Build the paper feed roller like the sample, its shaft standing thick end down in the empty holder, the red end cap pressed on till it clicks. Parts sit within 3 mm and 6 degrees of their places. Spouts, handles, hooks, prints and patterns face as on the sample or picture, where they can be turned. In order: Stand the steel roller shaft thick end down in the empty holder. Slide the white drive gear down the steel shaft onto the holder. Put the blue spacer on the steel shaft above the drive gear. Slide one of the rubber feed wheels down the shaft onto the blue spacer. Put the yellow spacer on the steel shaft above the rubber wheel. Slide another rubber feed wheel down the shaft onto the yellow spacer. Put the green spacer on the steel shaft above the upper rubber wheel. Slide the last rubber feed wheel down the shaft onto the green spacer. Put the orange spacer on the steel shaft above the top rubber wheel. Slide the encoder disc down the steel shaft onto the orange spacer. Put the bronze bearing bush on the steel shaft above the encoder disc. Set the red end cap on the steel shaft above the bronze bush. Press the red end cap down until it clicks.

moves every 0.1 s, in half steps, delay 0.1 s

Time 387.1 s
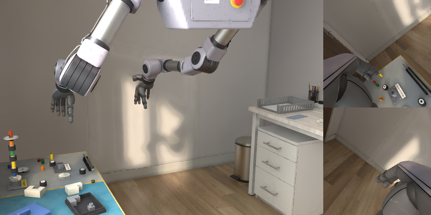C512 R473593690500600500461500592096t515488623i526605624m505606625r484606622l460602603e542531612 L407584594500600500539500408096t515512623i526395624m505394625r484394622l460398603e443530495

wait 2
Rr501490501l500498501
Rr504458494l505476507
Rr505437467l511447495
Rr503449447l512440467
Rr501478457l507462454
Rr500496479l501490466
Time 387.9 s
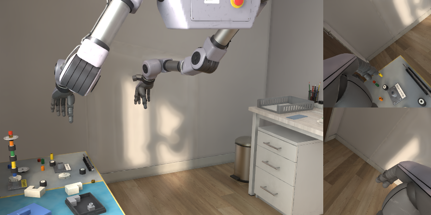C512 R473593690500600500461500592096t515488623i526605624m505606625r489543591l472548597e542531612 L407584594500600500539500408096t515512623i526395624m505394625r484394622l460398603e443530495

Rr500499493l499502485
Rr500500495l500501494
R506506504502502498500t500503501i500497501m500496500l500500496
R516516508506504496500t500507501i499493501m500493500
R532532518512510492500t500510501i499490501m500490500 L502498502
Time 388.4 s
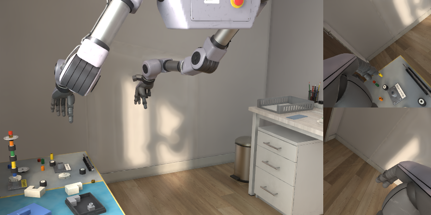C512 R473593690501600500461500592096t515488623i526605625m505605625r489540566l473538560e542531612 L407584594500600500539500408096t515512623i526395624m505394625r484394622l460398603e443530495

R550548526520514488500t500511501i499490500m500489500 L504496502
R562556536528514488500t500510500i499490500m500489500 L504496504502500500500
R568556539534510488500t500511500i499490500m500489500 L504496502
R562546538536502490500t500511500i499490500m500489500 L506494504502502500500
R554536536538494494500t500511500i499490500m500489500 L506492506504502500500
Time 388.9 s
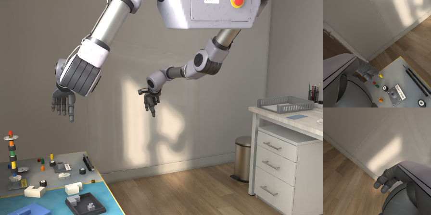C512 R487605698510598519470484594069t515504625i524588626m505589625r489540566l473538559e545533612 L407584595500600501539501408096t515512623i526395624m505394625r484394622l460398603e444530495

R542528532536486498500t500511500i499490500m500489500 L508492506
R532522526532480500500t500510500i499489500m500489500 L510490506504500498500
R518514518526474502500t500509500i499489500m500489500 L510488510
R508510512522470502500t500510500i499494500m500495500 L510488510504502498500
R504510504516466502500t500503500i500495500m500495500 L512488510506502498500
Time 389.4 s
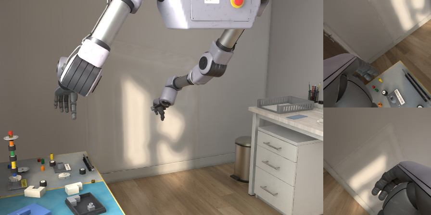C512 R497612708505586551455457578033t515522625i523570626m505570625r489540566l473538559e551535612 L410581597501600504538503408096t515512623i526395624m505394625r484394622l460398603e444530495

R498508498510464502500t500504500 L512486510
R498508494508464502500t500503499i500496499m500497499e510504500 L514486510504502500500
R496504492504468502500t500509498i500495499m500495499r500501498l500500498e502502498 L514486510506502498500
R492504486498470500500t500501500i500500499m500500501r500501500l500499500 L510486508506502498500
R498504486498466498500i500502500m500501500l500500501 L512486510506500498500
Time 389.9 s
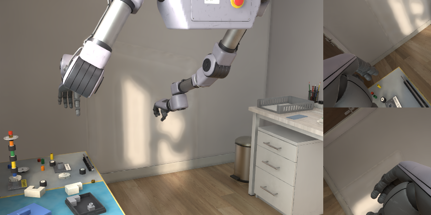C512 R495614706486582555435450557019t515530624i522564625m505564625r489540565l473538558e554537612 L413577600502600509537507407096t515512623i526395624m505394625r484394622l460398603e445531495

R500504484496464496500r500500501l500500501 L514486512506500498500
R504504480492464494500m500501500 L516486512506502498500
R506504478490464492500 L514484512506502498500
R510502478488466490500 L514484512506502498500
R514498480488466488500 L514484510506502498500
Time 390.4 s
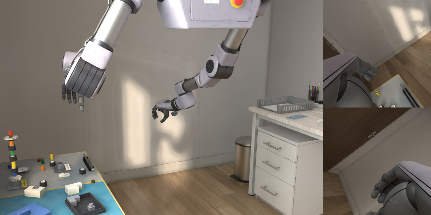C512 R495615701475586544417457536024t515527624i522566625m505566625r489541566l473538559e558538613 L417573603504599514536512407096t515512623i526395624m505394625r484394622l460398603e447532496

R520494480486466486500 L514484510506502498500
R526488482486468484500 L516486510506500498500
R528484482486470482500 L514486512506500500500
R534478484486472478500 L514484512506502500500
R542470488486472476500 L514486510506502498500
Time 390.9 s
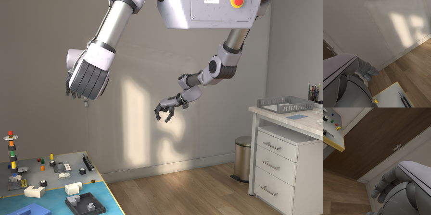C512 R502613695478594525404474514024t515527625i522566625m505566625r489541566l473538559e561538614 L421569606505598520535517408096t515512623i526395624m505394625r484394622l460398603e450534497

R546462490486472476500 L512486508
R550454492486474476500 L510488508504500498500
R554444494488476474500 L508488508504500498500
R558432494490476472500 L508492506504500498500
R560420494490476472500 L508492506504502498500
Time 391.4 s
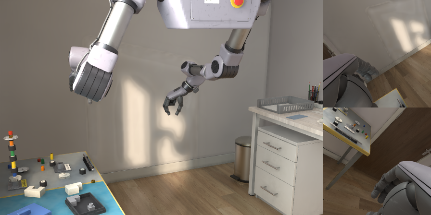C512 R516601692496599511400497492024t515527625i522566625m505566625r489541566l473538559e564537617 L424566609507597523535520408096t515512623i526395624m505394625r484394622l460398603e452535497

R560410494492476474500 L508494506
R556410494494478476500 L504494504502500500500
R554412490496480478500 L504496502
R546420490496484482500 L502496502502500500500
R534438490496488486500
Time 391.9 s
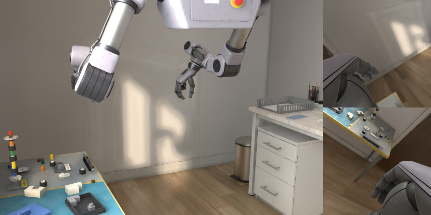C512 R531580690515599508405516474024t515527625i522566625m505566625r489541566l473538559e565537619 L425564610508596525534521409096t515512623i526395624m505394625r484394622l460398603e453535498

R520460494498492492500 L502498500
R508480498
R502494500
hold
hold
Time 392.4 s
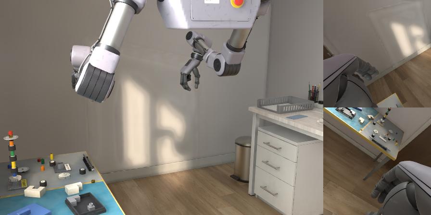C512 R536571688521597507408522468024t515527625i522566625m505566625r489541566l473538559e566536621 L425564610508596526534522409096t515512623i526395624m505394625r484394622l460398603e453535498

hold
B502502496
B504505490
B508509482
B511512474
B514515468
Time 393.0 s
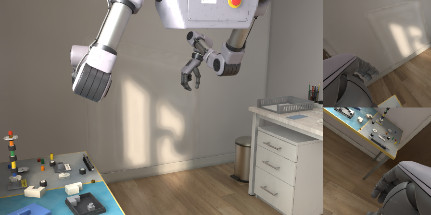C512 R538571689521597507407522472024t515527625i522566625m505566625r489541566l473538559e565536621 L425564615509596526531522407096t515512623i526395624m505394625r484394622l460398603e446535503

B517519461
B520522455
B523525448
B526527443
B528529438
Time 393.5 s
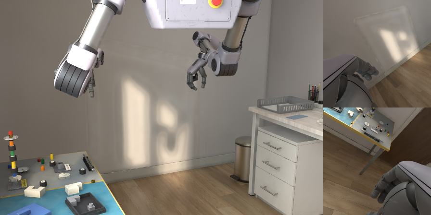C512 R547571693522598503403522487024t515527625i522566625m505566625r489541566l473538559e562536621 L423564637513596524516522404096t515512623i526395624m505394625r484394622l460398603e425535525

B530532433
B532534428
B535535424
B537537420
B537537419
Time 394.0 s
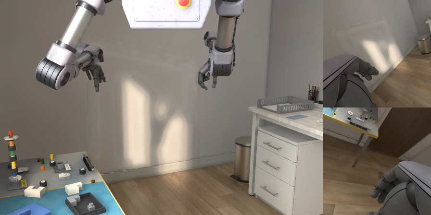C512 R560571695522598498403522510024t515527625i522566625m505566625r489541566l473538559e559536621 L427564669518596520493522403096t515512623i526395624m505394625r484394622l460398603e405536556

L500500500 B537538418
B539539414
B540540413
B540540414
B539539415
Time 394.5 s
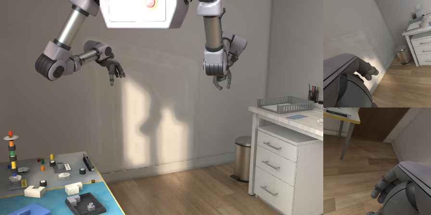C512 R580571693520598491412522542024t515527625i522566625m505566625r489541566l473538559e554536624 L446564714524596513461522411096t515512623i526395624m505394625r484394622l460398603e387536620

B540539414
B539539415
B538538417
B536537420
B534535425
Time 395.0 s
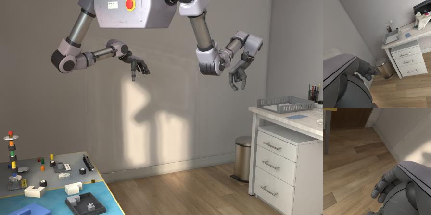C512 R596571685516598485429522567024t515527625i522566625m505566625r489541566l473538559e550536627 L475564746526596505435522427096t515512623i526395624m505394625r484394622l460398603e390536674

B533535426
B532533430
B529530437
B527527441
B524525446
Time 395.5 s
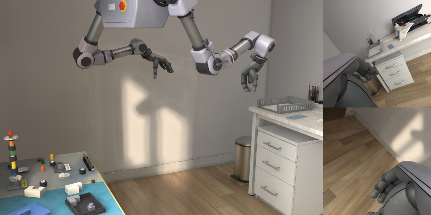C512 R608571675512598481448522583024t515527625i522566625m505566625r489541566l473538559e549536631 L506564765527596498419522446096t515512623i526395624m505394625r484394622l460398603e405536716

B520522453
B518520459
B515516466
B512513473
B508510479
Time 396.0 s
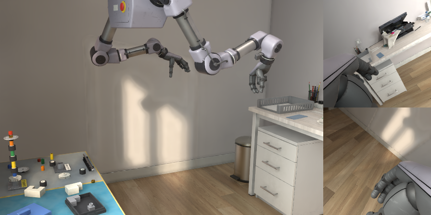C512 R613571668509598480461522589024t515527625i522566625m505566625r489541566l473538559e548536633 L525564772526596495412522458096t515512623i526395624m505394625r484394622l460398603e416536735

B505507487
B503503494
B500502496
B496503492
B492506485
